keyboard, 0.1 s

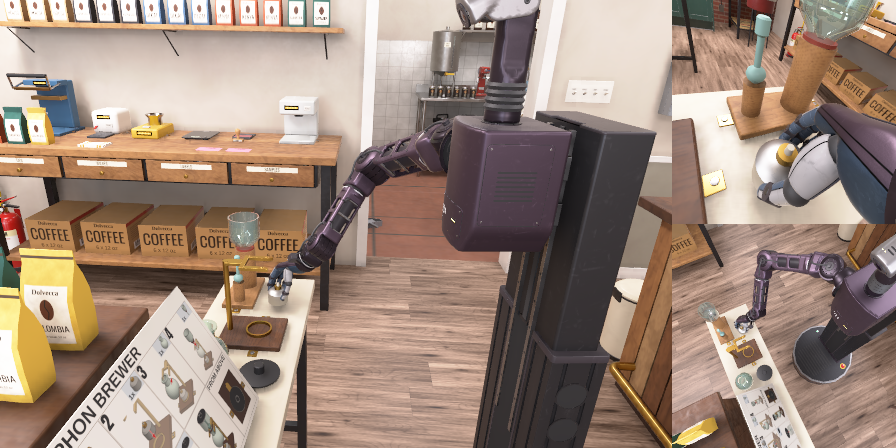R -153 656 1129, -32 91 -25, -62 0 78, 49, tips 13 8 104, 17 69 105, 3 71 105, -11 66 102, -23 66 92. Base. Camera 706, 1 37 93, 100 -2 0

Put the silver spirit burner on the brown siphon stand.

> a1 r6 s17 q1 j1 x15
